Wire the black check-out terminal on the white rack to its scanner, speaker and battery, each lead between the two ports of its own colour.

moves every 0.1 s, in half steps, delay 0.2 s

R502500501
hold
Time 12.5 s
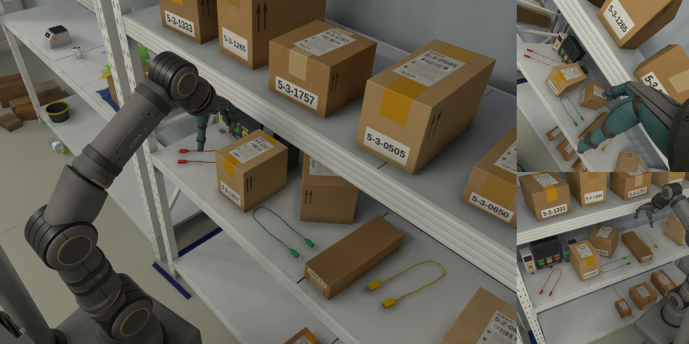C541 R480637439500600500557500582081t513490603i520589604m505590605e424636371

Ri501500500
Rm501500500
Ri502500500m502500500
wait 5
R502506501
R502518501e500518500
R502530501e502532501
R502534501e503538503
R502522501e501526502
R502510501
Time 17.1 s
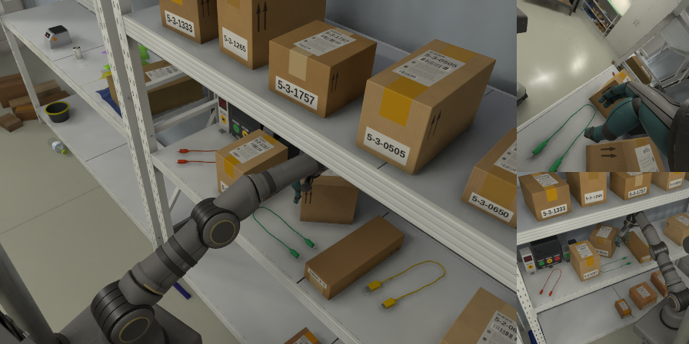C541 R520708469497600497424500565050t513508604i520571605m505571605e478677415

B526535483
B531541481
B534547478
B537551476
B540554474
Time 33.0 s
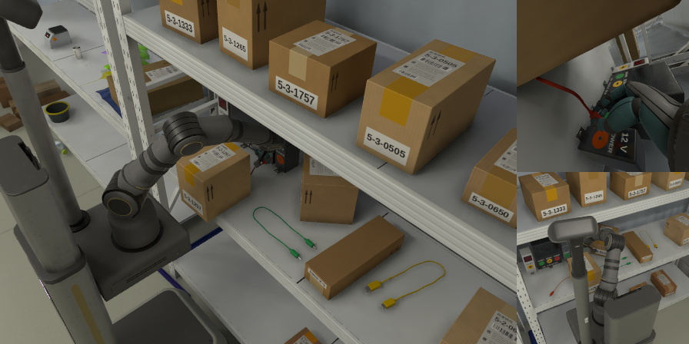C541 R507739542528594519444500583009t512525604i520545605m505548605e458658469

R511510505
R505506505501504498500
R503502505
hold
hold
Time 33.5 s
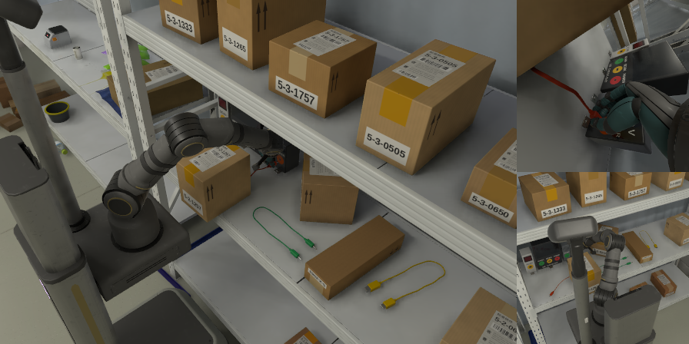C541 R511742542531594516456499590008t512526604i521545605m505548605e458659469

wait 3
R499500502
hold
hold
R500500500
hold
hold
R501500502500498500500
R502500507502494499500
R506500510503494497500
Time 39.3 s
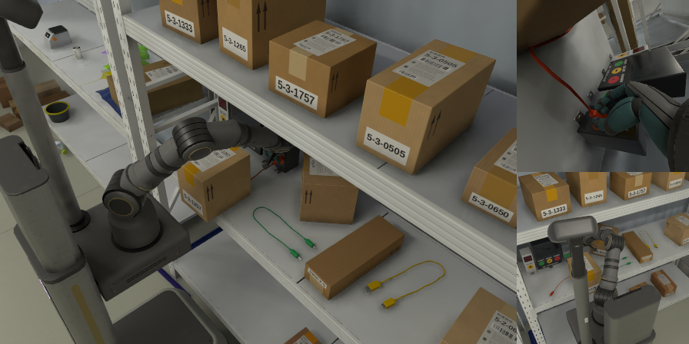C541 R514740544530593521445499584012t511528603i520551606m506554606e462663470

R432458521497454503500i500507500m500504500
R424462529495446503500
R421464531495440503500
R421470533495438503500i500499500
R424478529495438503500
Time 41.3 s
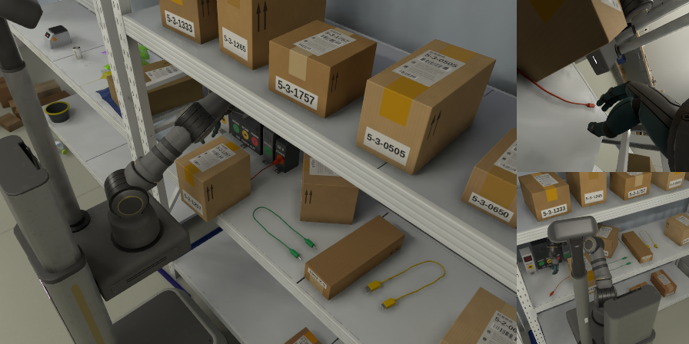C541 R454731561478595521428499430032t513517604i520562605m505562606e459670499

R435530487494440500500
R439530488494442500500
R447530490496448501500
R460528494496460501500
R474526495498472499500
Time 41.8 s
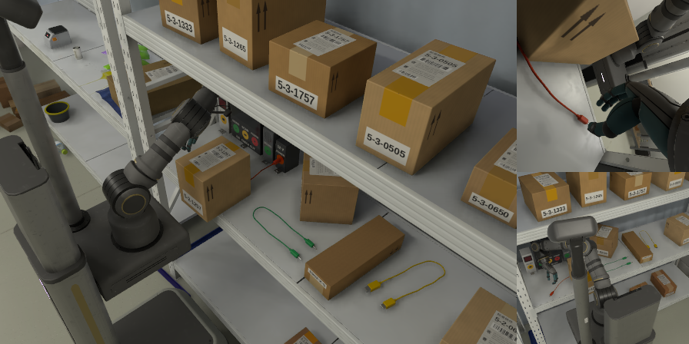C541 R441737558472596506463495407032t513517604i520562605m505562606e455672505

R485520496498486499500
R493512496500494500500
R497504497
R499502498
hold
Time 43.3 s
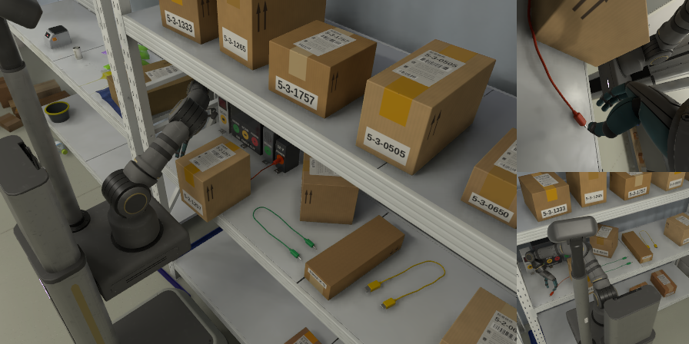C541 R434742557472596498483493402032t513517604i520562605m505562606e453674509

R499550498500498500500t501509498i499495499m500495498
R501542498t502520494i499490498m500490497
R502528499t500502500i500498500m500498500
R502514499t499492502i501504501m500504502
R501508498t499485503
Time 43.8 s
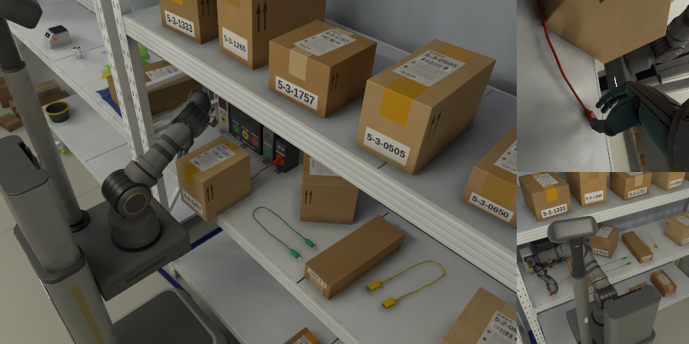C541 R434751556472596498484493402014t514528602i519555604m505555603e454678511

R500504500t500490502
Rt500496501
Rt500497501
Rt501497501i500501500
hold
Rt501501501i500497500m500497500
Rt501504500i500495500m500495500
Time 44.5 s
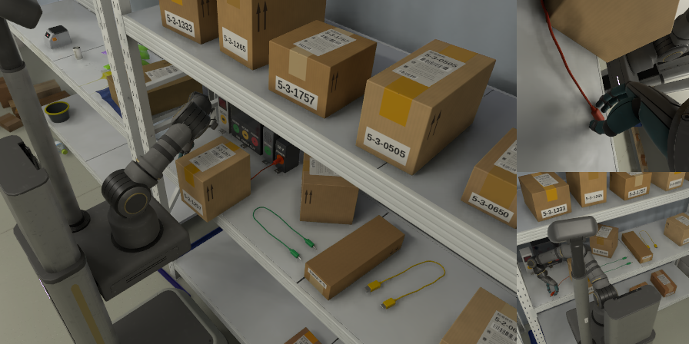C541 R434753556472596498484493402025t512521604i520559605m505558605e454679512

Rm500495500
Rt501505500i500495500m500494500
Ri500495500m500494500
Rt500505500i500495500m500494500
Rt500505500i500494500m500494500
Rt500500499i500493500m500499500
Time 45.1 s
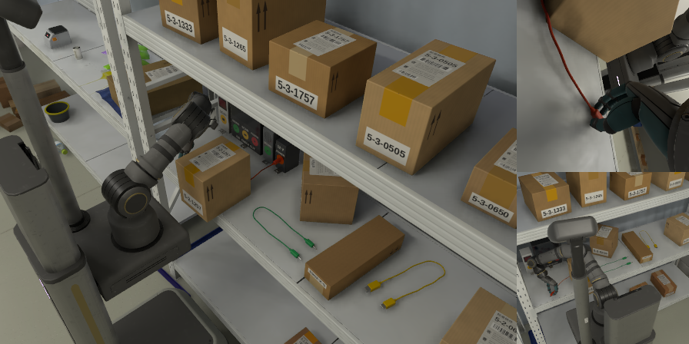C541 R434753556472596498484493402014t513526605i520553606m505551606e454679512

Rt500500499i499492499m500500499
Ri499491499
Rt501507499i499496498m500495498
Rt502515496i498493497m500492497
Rt502521493i498491496m499489496
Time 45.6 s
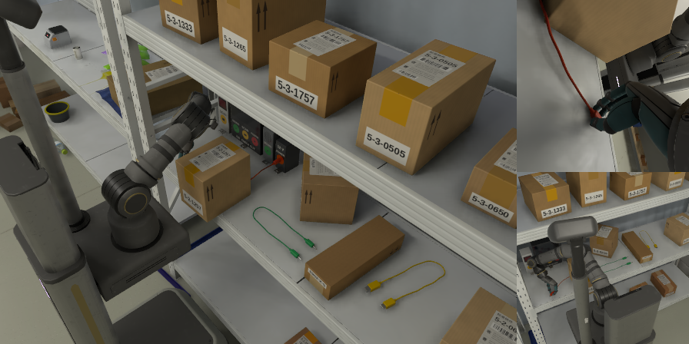C541 R434753556472596497484493402011t512525604i521548607m505549606e454679512

Rt502521492i498489495
R502500501m499490495
R502490501502502501500
R506474502502506501500t502520493i497490496
R512460503502516501500t502517494i498492497m499491496
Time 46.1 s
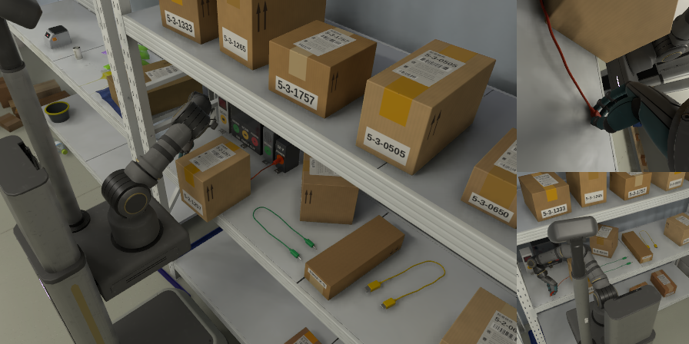C541 R434753556472596498484493402007t513528604i521548606m505548606e454679512

R521452506502526499500t501514496i498494498m499493497
R533454509502540499500t501515495
R541458511502552499500
R547462510502560499500
R548464513503564497500
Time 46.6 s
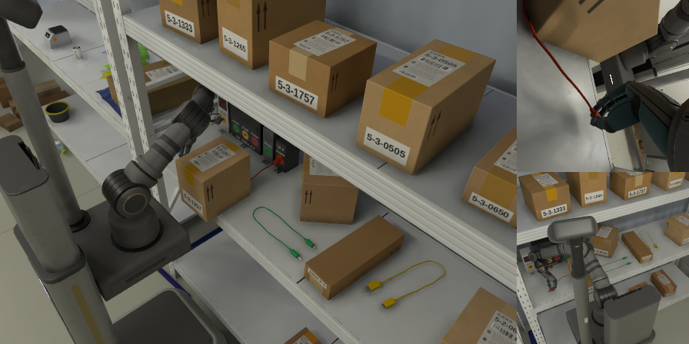C541 R438745557473596503470495405008t513527605i520548606m506548606e455675508

R548464513503564497500
R548464515504564499500
R548466513504564499500
R548466513504564499500
R549470511502564499500
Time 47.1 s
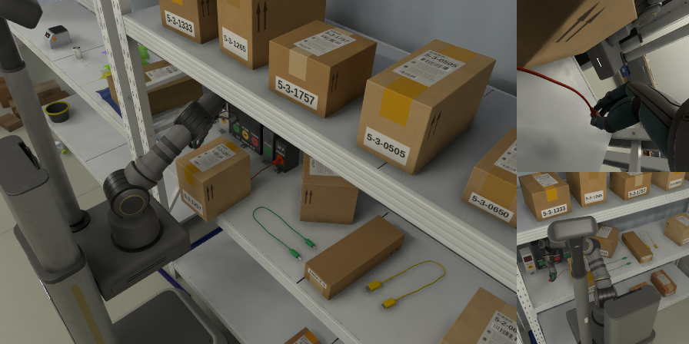C541 R448737561480596517429498430008t513527605i520548606m506548606e458671500

R551474511502564499500m499492496
R553482512501566498500
R557488511501566498500
R558492509500564500500
R560492510502564501500
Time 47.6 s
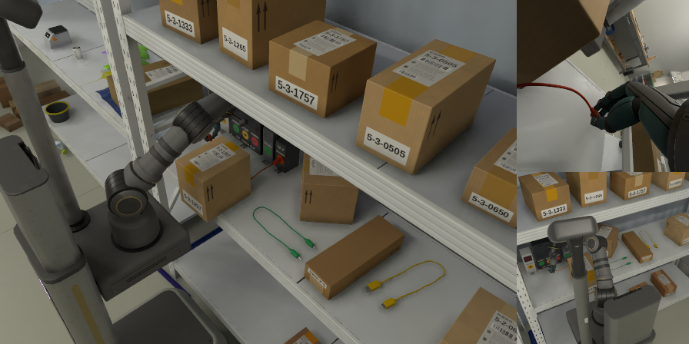C541 R460731564492596526404500473008t513527605i520548606m505548606e459666491

R560492510502564501500
R560494510500564500500
R560496510500564500500
R560498510500564500500
R559508505500564500500
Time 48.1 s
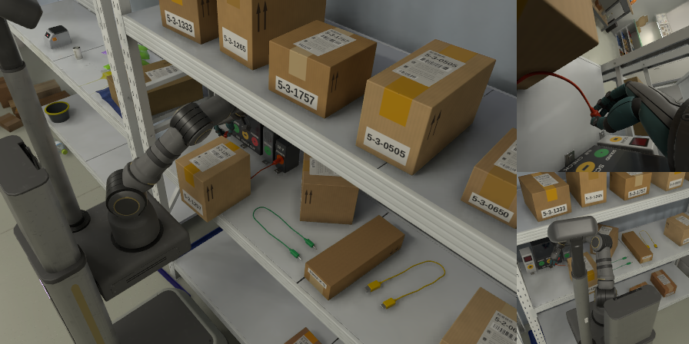C541 R473730566506596527403500522008t513527605i520548606m505548606e459663485

R555522502500560500500
R548540498501552498500
R536552497501540498500t501516495m499491496
R522554495501526498500t501518494i499492497m499490495
R509546496500516500500t501516495i499493498m499491496
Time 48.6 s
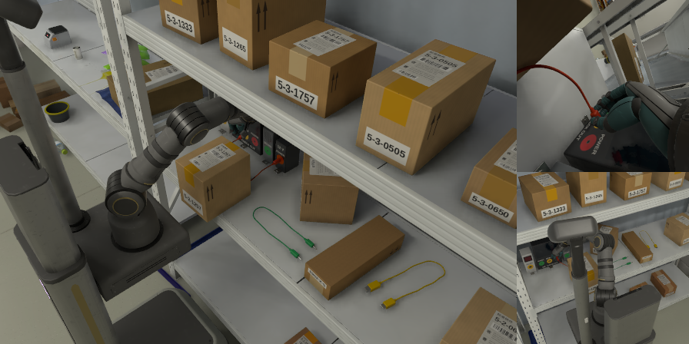C541 R487734567518596520426500567008t513527605i520548606m505548606e458661482

R504532501t501515495i499494498
R501518502
R501506504
hold
R499500502
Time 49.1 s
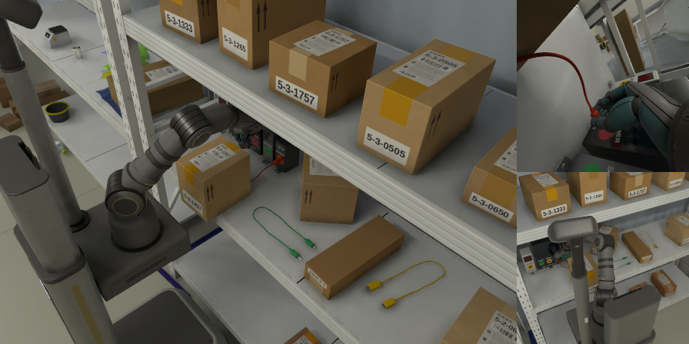C541 R489742567520596518433500574008t513527605i520548606m504547606e460663482

hold
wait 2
R503498503502500499500
R507498506503498497500
R508496508503498495500
R508498508503498497500
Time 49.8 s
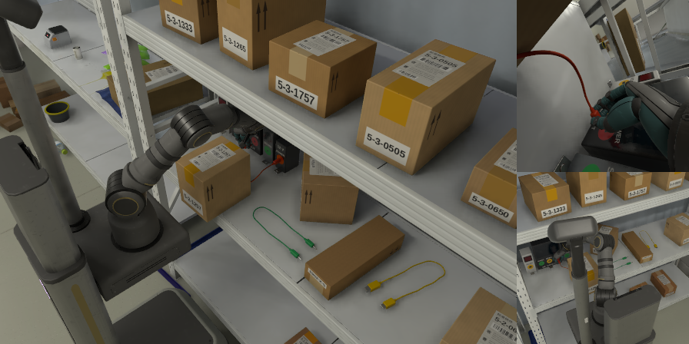C541 R489742568521596519433500574008t513527605i520548606m504547606e460663483

R508498508
R509500506
R509498506
R507498504
hold
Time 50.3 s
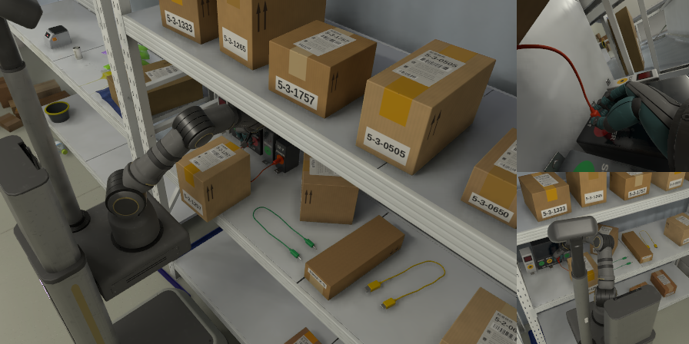C541 R491742570522595521432500573008t513527605i520548606m504547606e461664484

Rt499517494i499493497m500491494
Rt499518493i498492497m500490494
Rt500520492i498491497m500489494
R504500501
Rt500524490i498489496m499487493
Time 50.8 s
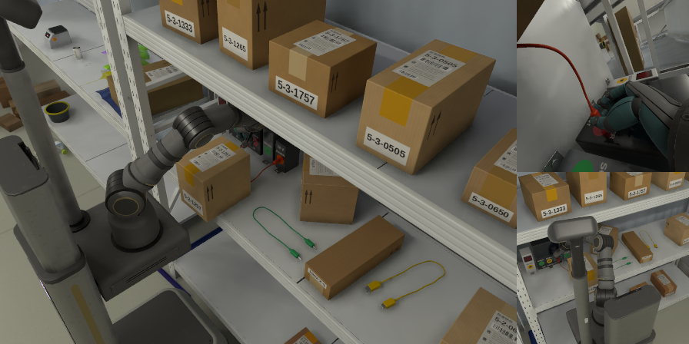C541 R491742570522595521432500573008t513528605i521548606m505547605e461664484

R510500503500494500500t502534482i496483493m498482489
R514502504500488500500t503537479i495481491m498480487
R517502507500488500500
R521502508m498479487
R520502510
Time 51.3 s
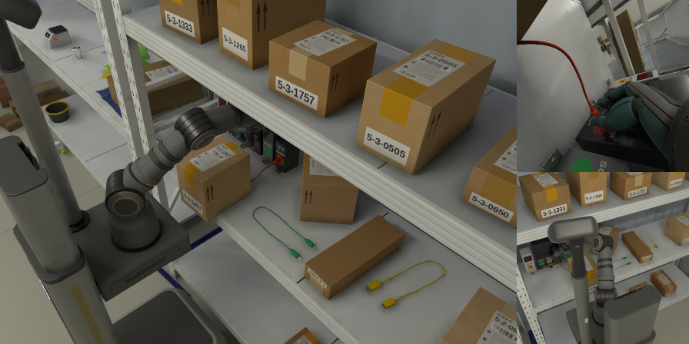C541 R492742570521595521429500570006t514529604i522548606m505547605e462666484

R522500510
R520502510t504537479i493480490m498480489
hold
hold
hold
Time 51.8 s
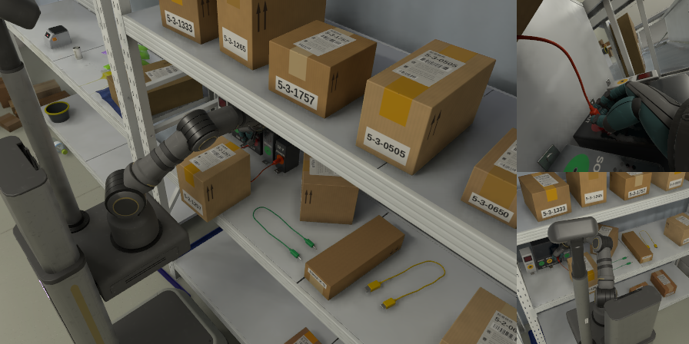C541 R494742571520596522427500568006t515529604i523548606m506548606e463668486

R510500501
R504500499
R501500498
R499500496
R499500496
hold
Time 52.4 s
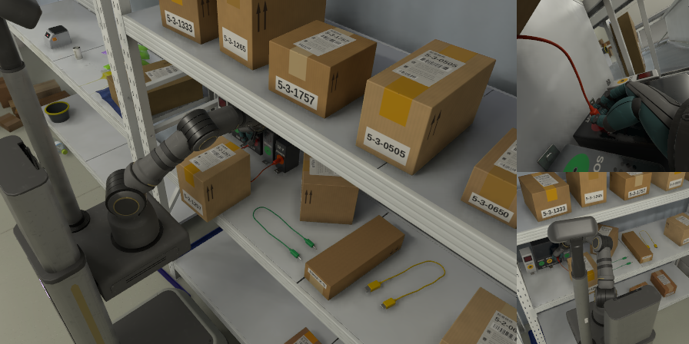C541 R493742571521595522427500569006t514529604i523548606m506548606e463668486

hold
R501498498t504528486i494484493m498484491
R501496498t501510496i498495498m499494497
Rt500499500i501500500m499500500
R499492498t500499500i503501500m499501500
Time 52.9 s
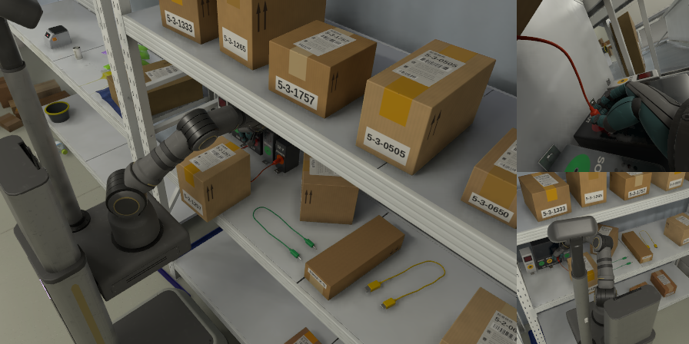C541 R493742571521595522427500569007t513529604i520549606m507548606e463667485

R498484493t500499500i501502500m500502500
R496474484t500499500i500502500m500502500
R500462469500504500500t500495500i500506499m499505499
R507454452500508500500t500490500i499510498m499510499
R520450431500514500500i499510499m500510499
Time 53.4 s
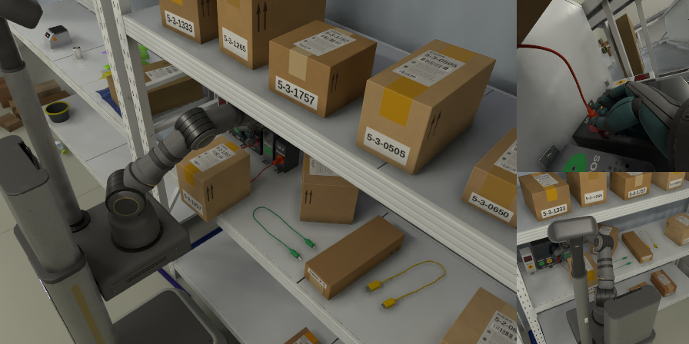C541 R493739569521595522428500569012t513527604i523552606m506551606e462665484

R533450414502518501500i498506500
R541454399502522501500m500503500
R546460390500526500500
R544468388500534500500
R542474387498542499500
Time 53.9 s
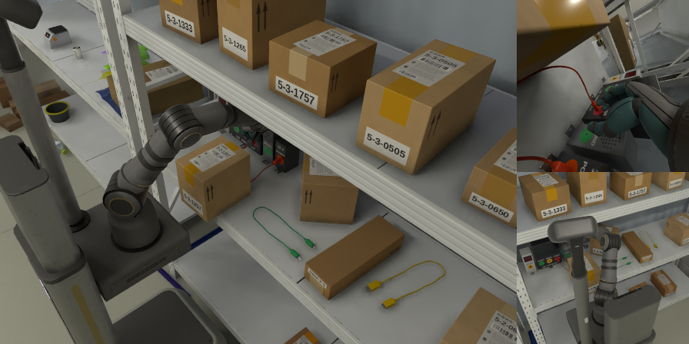C541 R498729551524595520437499578032t513517604i521562605m505562605e455656473

R537482386500550500500
R533486383500556500500
R531490382499560502500
R531494382498562501500
R531498384498564501500
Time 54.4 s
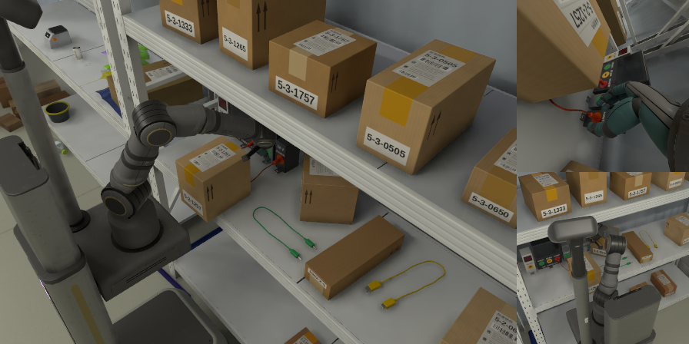C541 R507724525530595511468499595032t513517604i520562605m505562605e442648465

R533504385500564500500
R537512386500562500500
R541522385500560500500
R545530386500560500500
R546536388500560500500
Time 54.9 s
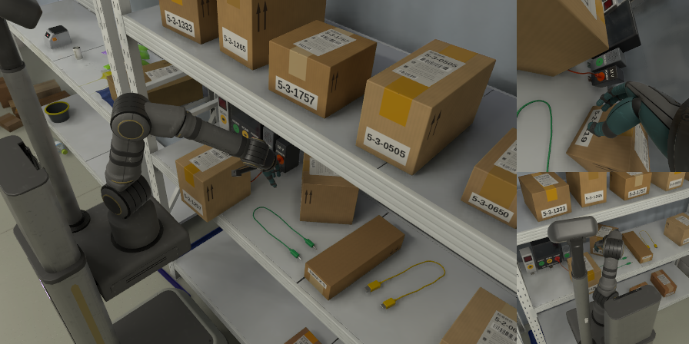C541 R515725496530595494521499598032t513517604i520562605m505562605e430643464

R556540397500556500500
R564542407502552499500
R572548424505544497500
R570550440507536496500
R558546460507526496500
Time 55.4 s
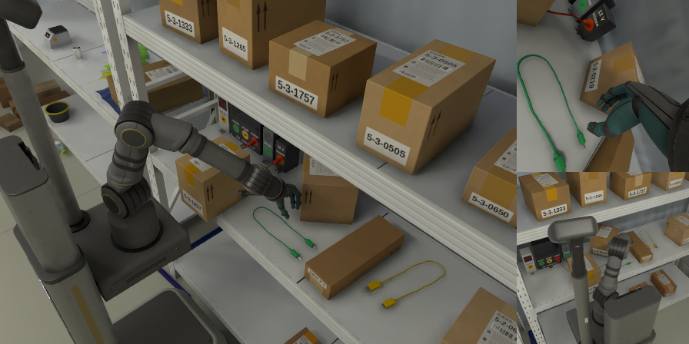C541 R526733475526595485557498582032t513517604i520562605m505562605e434645460

R542538474505518495500
R526526488
R516516496501504498500
hold
R504504501
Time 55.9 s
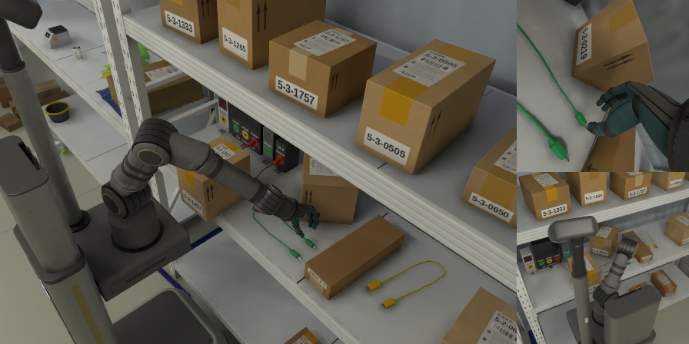C541 R536742467526595485570493571032t513517604i520562605m505562605e445652451

hold
R502500501
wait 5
R499500502
hold
hold
R501500502
hold
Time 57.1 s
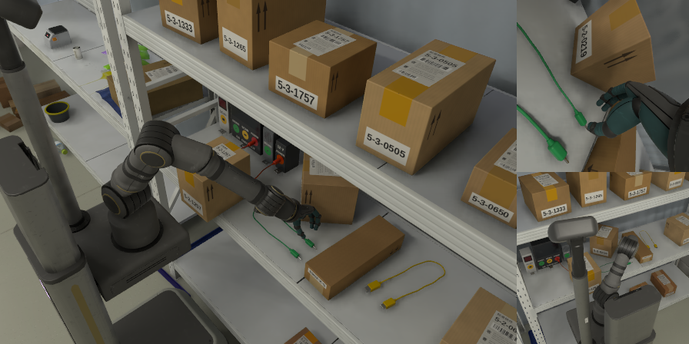C541 R537742467526595484570493571032t513517604i520562605m505562605e445652451

hold
R504516501t500503500i500497500m500497500
R506534502500498500500t500509499i499496499m500496499
R506548500t500502500i500498500m500498500
R506550500t500509498i499495499m500495498
R504540501t500497500i500500501m500500501
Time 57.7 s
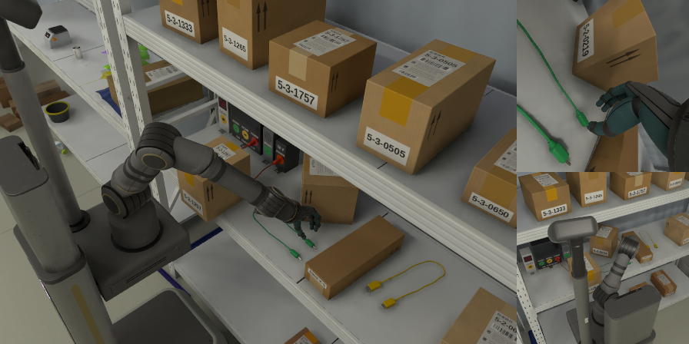C541 R537746467526595484569493572025t513522604i520559605m505559605e448655448

R502528501t500497501
R501516502m500502501
Ri500501500
hold
Rt500499500
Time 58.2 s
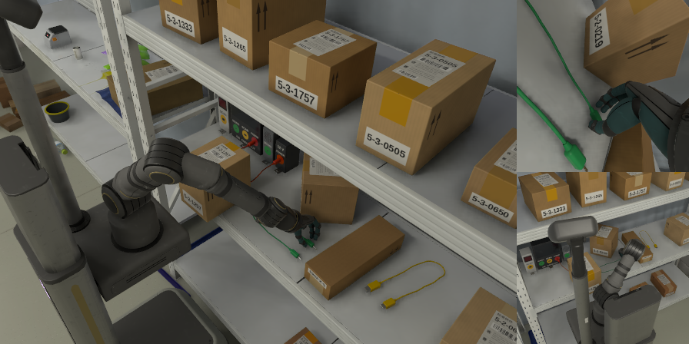C541 R538753467526595485569493572026t513520604i520559606m505558606e451659444

R500504500
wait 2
Rt500502501i500496500m500497500
Rt500504500i500494500m500495500
Ri500494500m500495500
Rt501505500i500494500m500495500
Rt501504500i500493500m500495500
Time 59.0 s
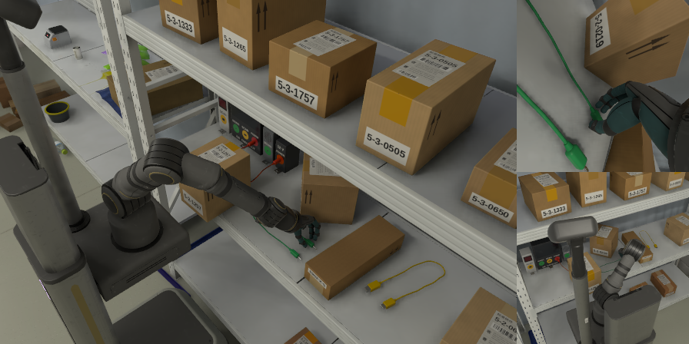C541 R538753467526595484569493572022t512522605i520556606m505556605e451659444

Rt500504500i500493499m500495500
Rt500505500i500491499m500495500
Rt500503500i500492499m500494500
Rt501504499i499496499m500498499
Rt501512496i498494497m500496497
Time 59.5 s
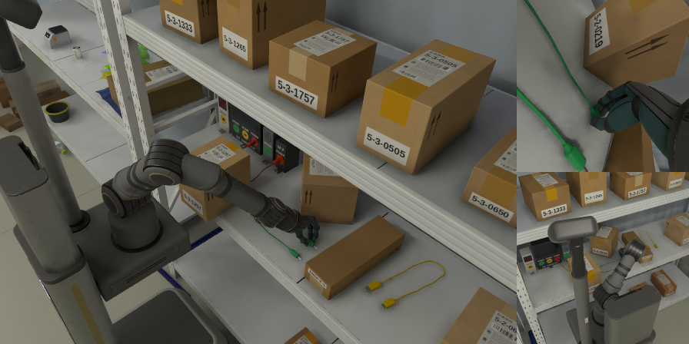C541 R538753467526595485569492572011t512527605i520550606m505549606e451659443

Rt502519493i498492496m499493495
Rt502520493i498490496m499492496
R500502500t502519493i498489496m499491496
R498488501499498502500
R493472504499494502500
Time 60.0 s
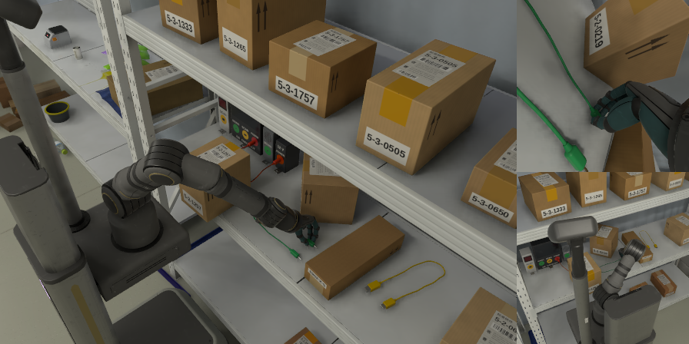C541 R538753467526595485569492572008t512528604i520549606m505548605e451659443

R480450511498488501500t502516494i498491496m500492496
R466436518495480503500t502513495i499492497m500493497
R449428528495468505500
R436426537495460505500t502515495
R431430550495452505500t502517494i498491497m500492497
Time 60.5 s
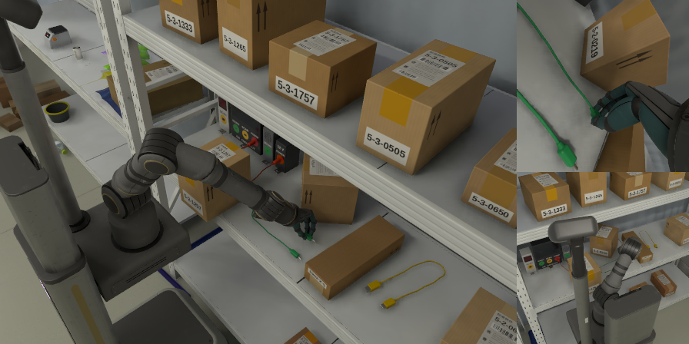C541 R535746469526595485564494576008t512528604i520548605m505548605e447654449

R434436563495448505500t503519493m500491496
R444448578495444503500t503520493i497490497
R453458591498440501500
R461466601499436502500i497490496
R465472607499436502500
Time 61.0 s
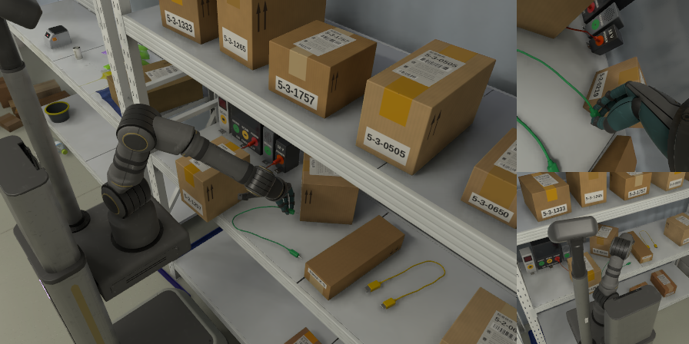C541 R521731481528596491534499594008t512528604i521548606m506548605e435646458

R467478607500436500500
R471484610500438500500t502514495i499493497m499493497
R474490613500442500500
R478498614500444500500
R477502616502446501500
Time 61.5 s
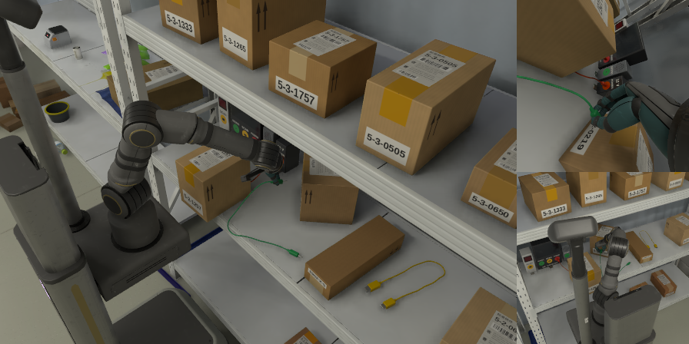C541 R513725505529596504485500599008t512528604i520548606m506548605e438646461

R477506616502446501500t503516494i498492497
R478512614502450501500t503518494i498491497m499492496
R477520612500454500500t503520492i498490496m498491495
R470532604500462500500
R467542595500468500500t503519493
